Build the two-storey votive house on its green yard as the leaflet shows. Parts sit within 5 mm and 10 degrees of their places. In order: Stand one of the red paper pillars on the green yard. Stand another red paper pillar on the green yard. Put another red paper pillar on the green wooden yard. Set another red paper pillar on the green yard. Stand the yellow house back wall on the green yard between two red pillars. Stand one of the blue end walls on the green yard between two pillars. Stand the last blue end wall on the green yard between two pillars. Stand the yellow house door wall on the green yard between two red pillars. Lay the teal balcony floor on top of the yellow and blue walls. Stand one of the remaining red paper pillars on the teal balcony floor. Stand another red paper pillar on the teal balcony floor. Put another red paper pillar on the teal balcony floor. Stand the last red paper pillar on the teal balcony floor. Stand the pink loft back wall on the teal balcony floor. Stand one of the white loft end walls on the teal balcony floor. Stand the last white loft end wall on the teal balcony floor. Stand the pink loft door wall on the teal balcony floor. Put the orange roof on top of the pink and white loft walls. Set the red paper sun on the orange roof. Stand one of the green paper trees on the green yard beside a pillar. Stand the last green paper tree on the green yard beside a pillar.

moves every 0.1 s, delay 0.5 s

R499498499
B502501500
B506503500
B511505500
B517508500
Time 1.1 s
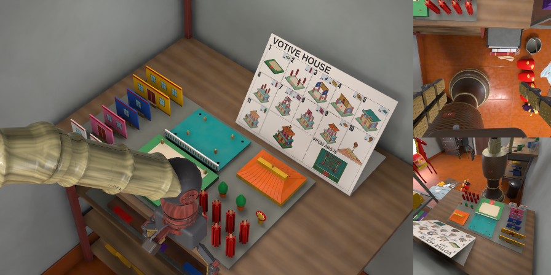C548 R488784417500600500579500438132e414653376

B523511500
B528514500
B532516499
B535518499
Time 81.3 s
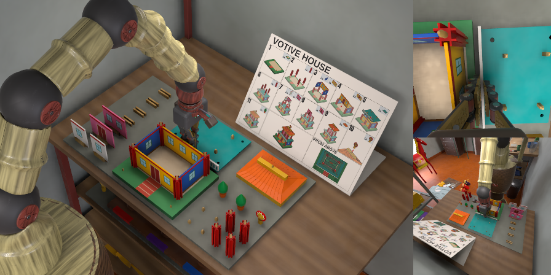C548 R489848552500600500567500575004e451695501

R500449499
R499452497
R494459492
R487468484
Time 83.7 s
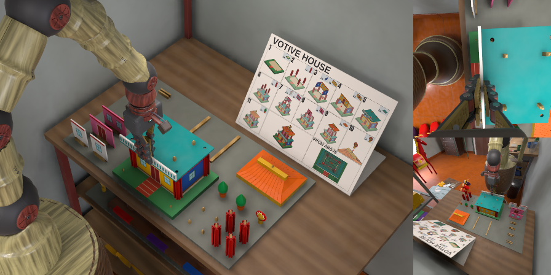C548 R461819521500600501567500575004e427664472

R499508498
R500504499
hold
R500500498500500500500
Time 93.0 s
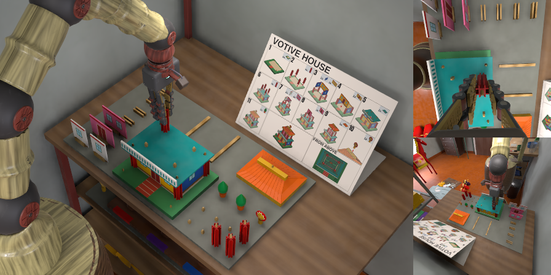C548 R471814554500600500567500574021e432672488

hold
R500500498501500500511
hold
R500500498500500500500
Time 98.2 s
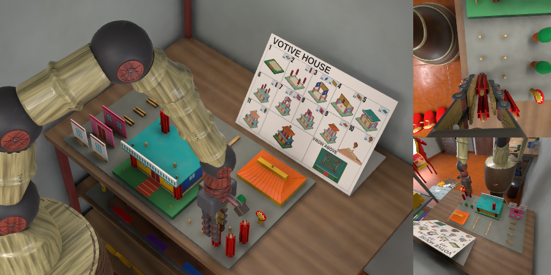C548 R506840476500600500567499574022e462678458

R499468500
R497456501
R493449507
R487449515
R479458526
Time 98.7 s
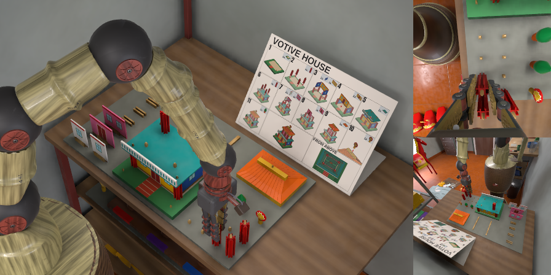C548 R507838476501600500567499574021e461677458

R472469535
R466479543
R462485547
R460489550
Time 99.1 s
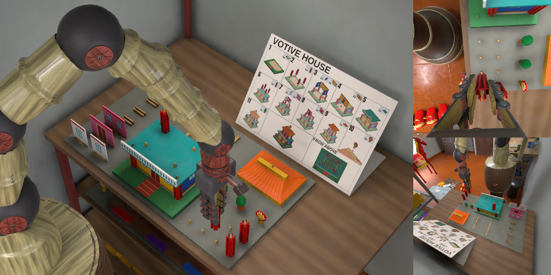C548 R505820478501600501567499574021e450667454

R460489551
R460488551
R460488551
R462489548
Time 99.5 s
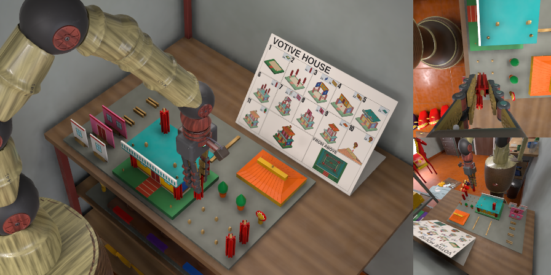C548 R493808494501600500567499574021e437659456

R466491543501500502500
R471495536
R476500530
R482510522
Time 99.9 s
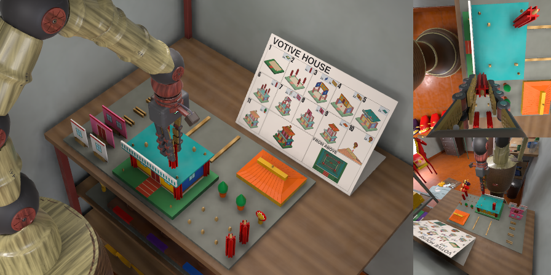C548 R474803519501600500567499574021e426657464

R488519514
R494520507
R498513502
R499505498
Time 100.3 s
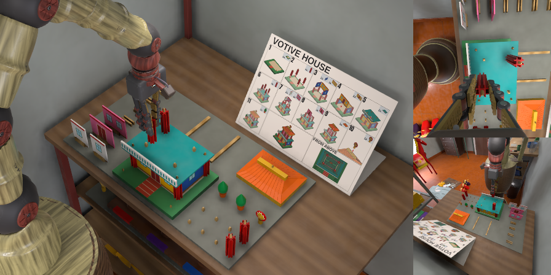C548 R462800534500600500567500574021e423658469

hold
hold
R500499499
hold
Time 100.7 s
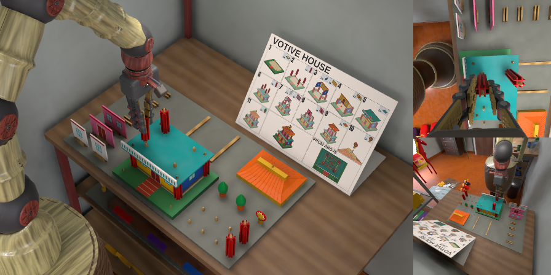C548 R458808540500600500567500574021e424662477

hold
R501499498
R501499497
hold
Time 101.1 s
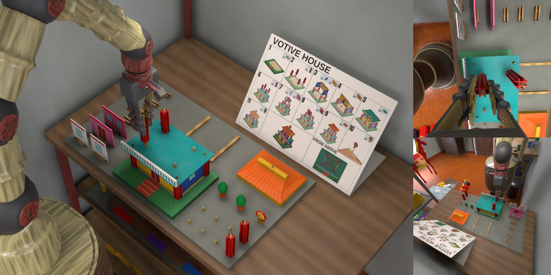C548 R458809540500600501567500574021e424662477

hold
hold
R500501499500500499500
R500505499
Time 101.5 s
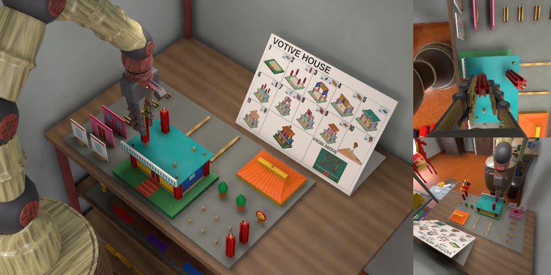C548 R458809540500600501567500574021e424662477

R499508498
R500509498
R500509499
R500507499
R500503499
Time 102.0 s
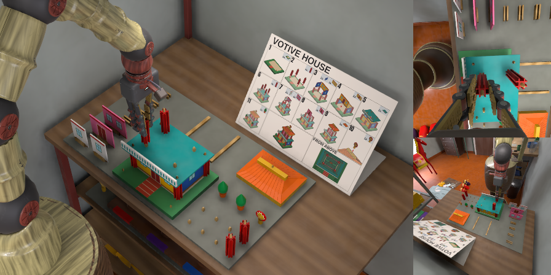C548 R458810539500600500567499574021e424662477

hold
R500499498
hold
hold
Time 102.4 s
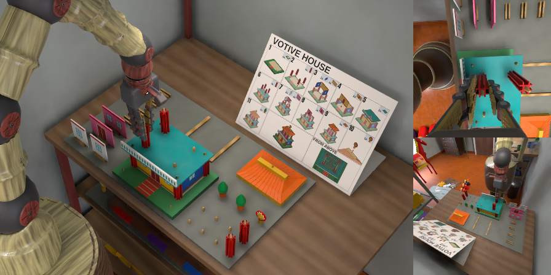C548 R458814539500600500567500574021e425664480

hold
R500499498500500500511
hold
hold
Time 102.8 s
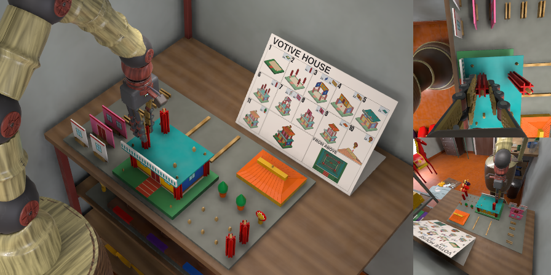C548 R458815539501600501567499574021e426665480

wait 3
R501495499
R500488499
R500480499
R500471498
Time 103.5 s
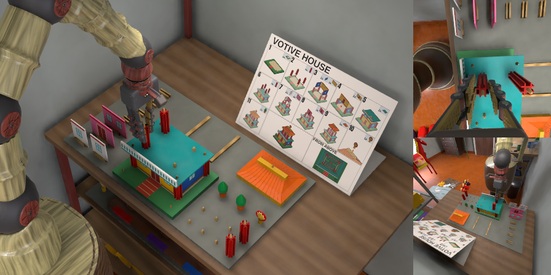C548 R458815539501600500567499574029e426665480

R504470495
R510475490
R517486484500500500503
R522496480
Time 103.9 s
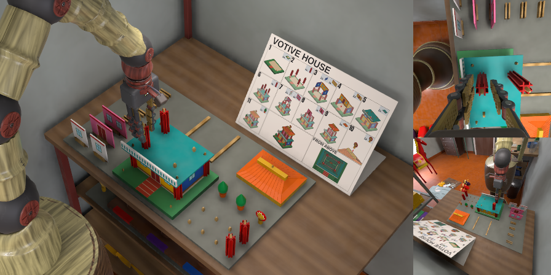C548 R458812539501600501567499574032e424663478

R528505473
R536510466
R542512461
R545514457
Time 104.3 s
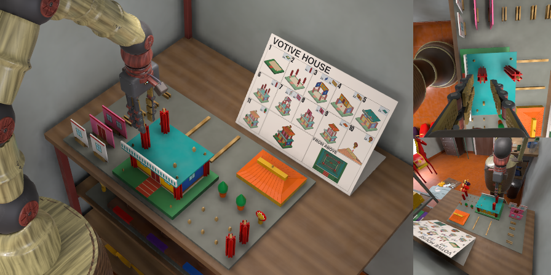C548 R461801537501600501567499574033e423658471

R546514456
R546514456
R546513457
R545514457
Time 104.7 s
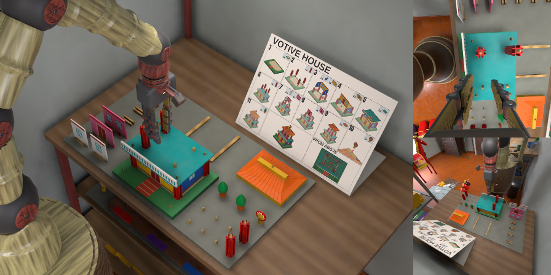C548 R472804527500600501567499574035e427659468

R545513458
R544514458
R540512462499500499500
R534510468
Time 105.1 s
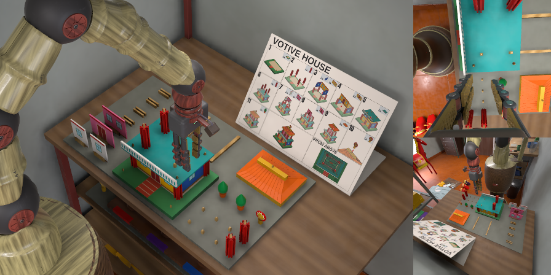C548 R491810509500600501567499574035e438662464

R526511475
R519515482
R511516489
R504513495
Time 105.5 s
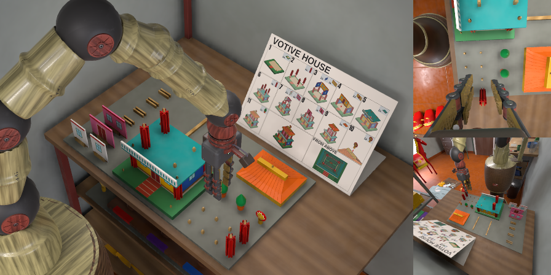C548 R511816491500600501567499574035e451667459

R500508498
hold
hold
hold
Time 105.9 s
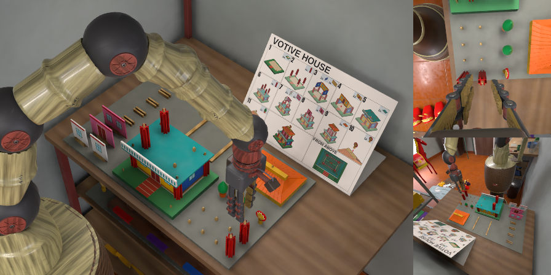C548 R523822479500600501567499574035e461672456

hold
hold
R498498501
hold
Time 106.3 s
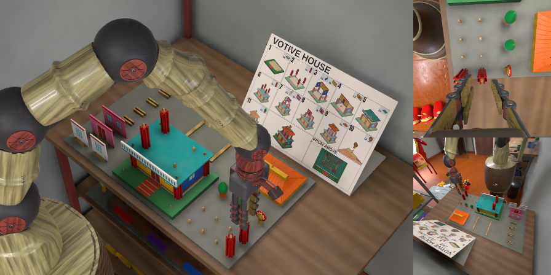C548 R525827478501600500567499574035e463675456

hold
R499498500
hold
R499499500
R498505500
R498512500
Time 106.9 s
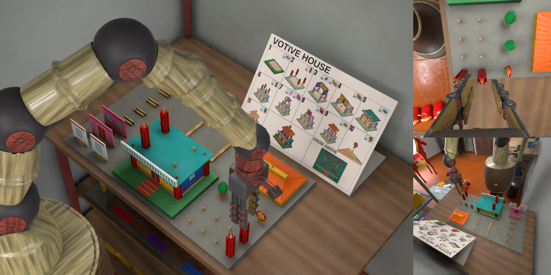C548 R525827478501600500567499574035e463675456

R499521500
R499525500
R498521500
R498512500500500499483
R498505499
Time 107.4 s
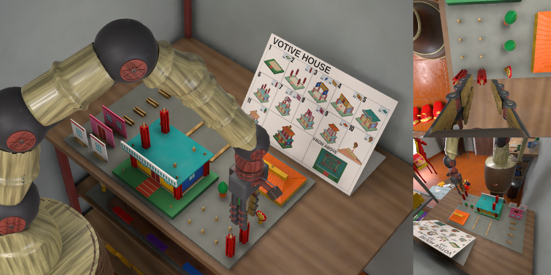C548 R524828478501600500567499574035e464676456

R498502499500500500500
hold
R500499500
hold
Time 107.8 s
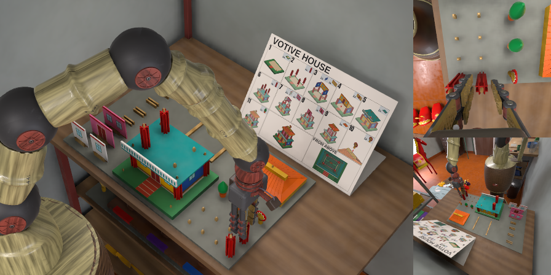C548 R525838479500600500567500574035e469682458

hold
hold
hold
R499491500
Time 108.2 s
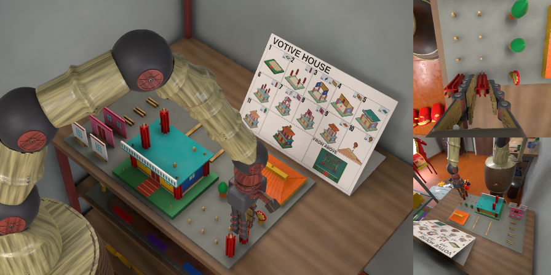C548 R524840478501600500567500574022e470683459

R498481500
R497465503
R494455508
R487451520
R480456532
R474467543
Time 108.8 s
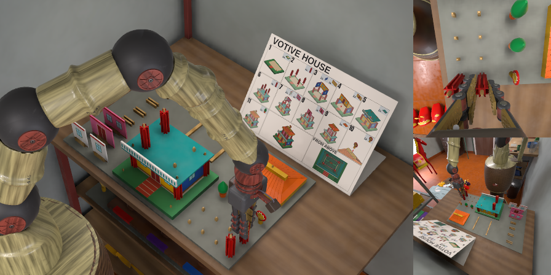C548 R525838478501600500567500574021e468681458

R470477550
R467482555
R465484556
R465484556
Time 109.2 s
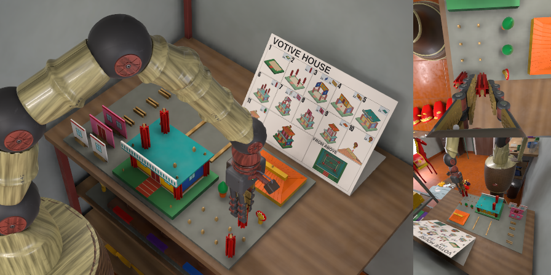C548 R521820484501600500567499574021e456670458

R467485553
R472487545
R478490537
R483497528
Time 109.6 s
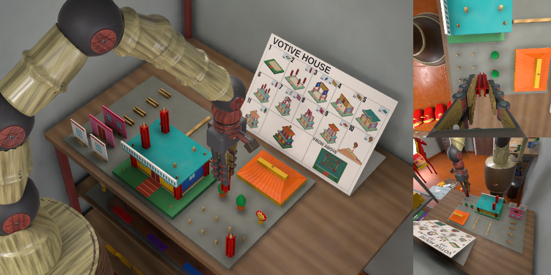C548 R510811503501600499567500574021e448666464

R488504520500500501500
R493509511
R497510504
R499506500
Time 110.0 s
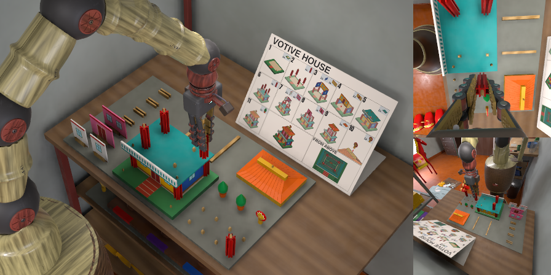C548 R496805527501600500567500574021e439665474

hold
hold
hold
hold
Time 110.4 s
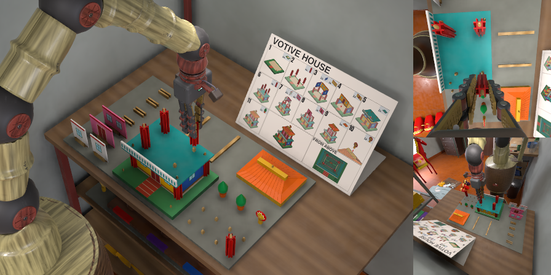C548 R491806535500600499567501574021e439667478

hold
R501499498
hold
hold
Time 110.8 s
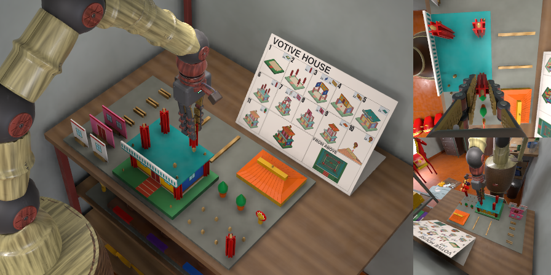C548 R491808535500600500567500574021e440667478

hold
R500502498
R499506498501499500500
R499509498
R500509498
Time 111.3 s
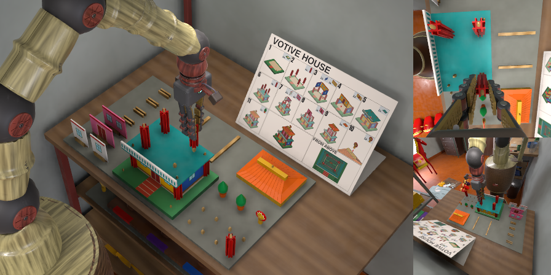C548 R491808535500600500567500574021e440667478

R500509499
R500507499
R500503499
hold
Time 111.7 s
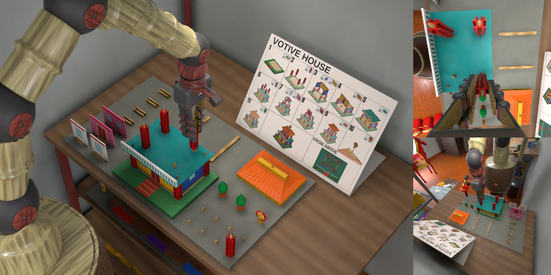C548 R491811535500600500567500575021e441668479

hold
R500499499500500500511
hold
hold
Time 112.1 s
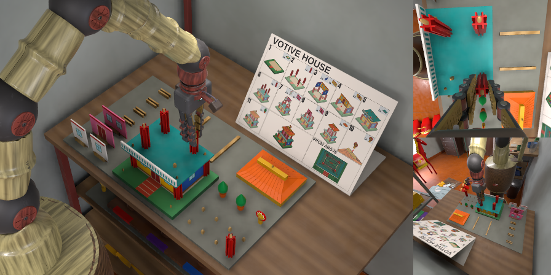C548 R491815535500600500567500575021e442670480

hold
hold
hold
hold
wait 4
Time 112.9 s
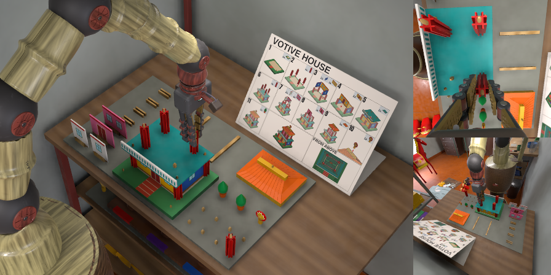C548 R491815535500600500567500575021e442670480

hold
R500495499
R500489499
R500479498
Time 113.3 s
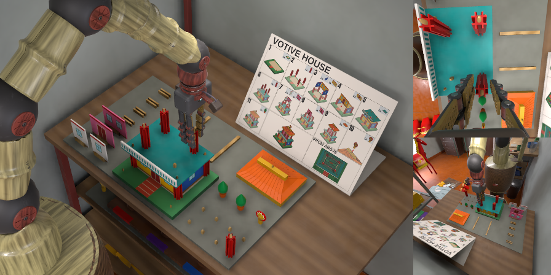C548 R491815535500600500567500575033e442670480

R500469498
R501465494
R504467487
R507477478500500500503
R510490471
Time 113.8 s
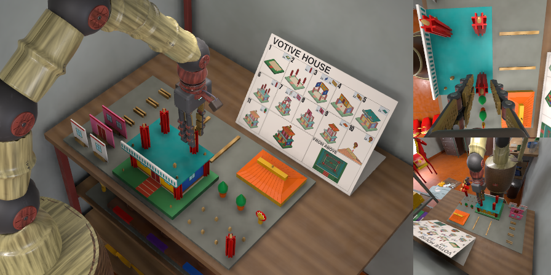C548 R491812535500600500567500575033e441668478

R513503464
R516510458
R517514451
R519515446
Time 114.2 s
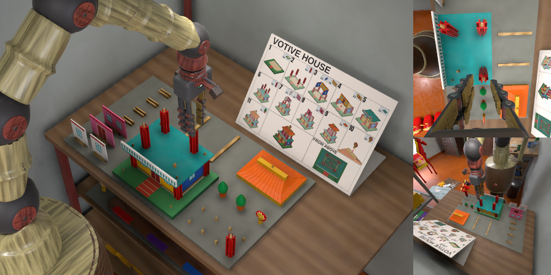C548 R492798531501600501567499575033e436662471

R519517442
R520518442
R519518444
R518517446499501499500
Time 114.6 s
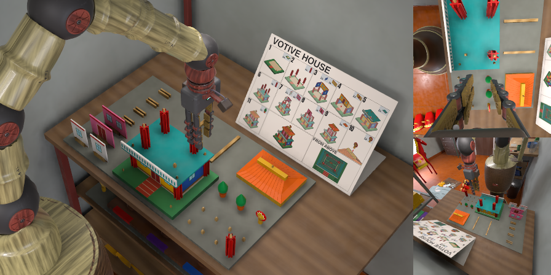C548 R497800518500600501567499575035e438661466

R517517451
R514519458
R509523469
R506526481
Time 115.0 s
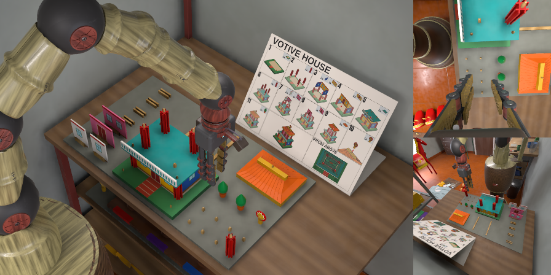C548 R506807494500600501567499575036e443662458

R503523490
R500516497
R499508499
hold
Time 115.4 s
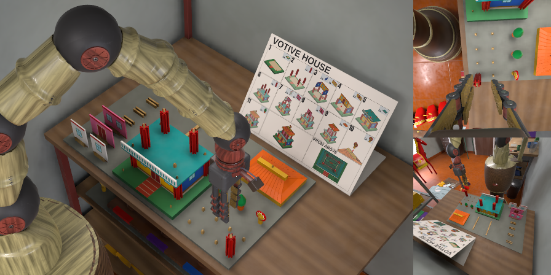C548 R513816473500600501567499574036e451665451

hold
hold
hold
hold
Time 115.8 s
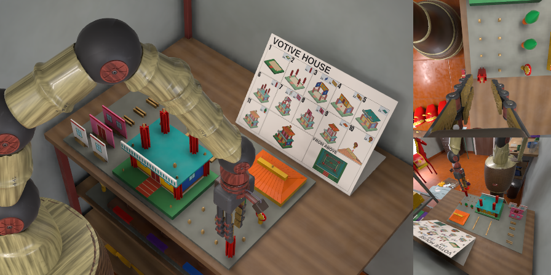C548 R516826468500600501567499574036e458671450

hold
R497498501
hold
hold
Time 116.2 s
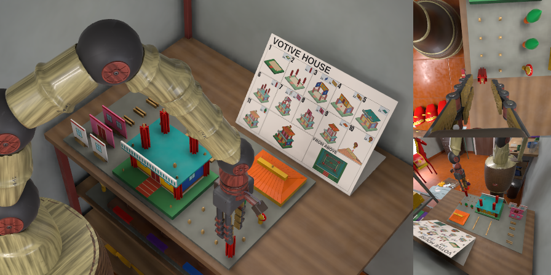C548 R516827468501600500567499574036e458671451

hold
R499505500
R499513500
R499522500
R499525500
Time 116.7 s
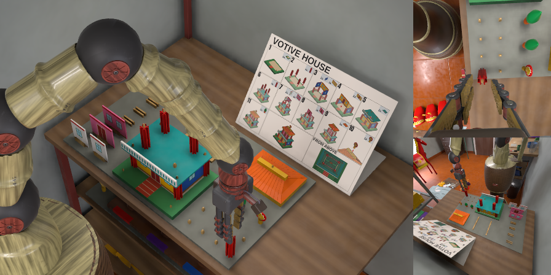C548 R515827468501600500567499574036e458671451

R499520500
R498512500500500500483
R498506500
R498503500
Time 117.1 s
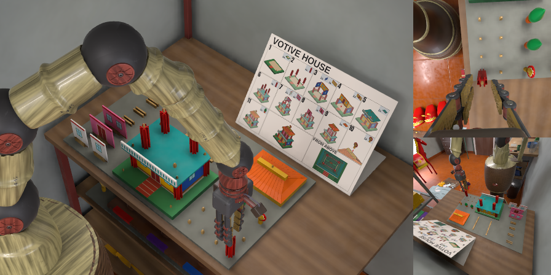C548 R515832468500600500567500574036e462675452

hold
hold
hold
hold
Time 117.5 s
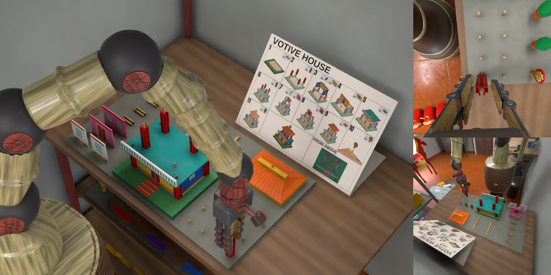C548 R515840468500600500567500574036e466679453

hold
hold
R499491499
R499481500
